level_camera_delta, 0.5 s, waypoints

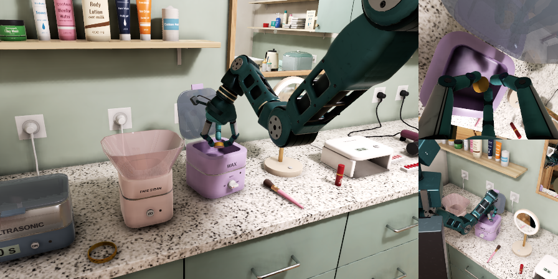R 39 351 930, -2 94 34, 84 -17 52, 25, tips 0 -25 152, 11 7 148, -21 12 152. Camera 1362, 1 35 94, 100 -2 0

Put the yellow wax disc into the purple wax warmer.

R498537502500500500485t500509497i501500501m510493495
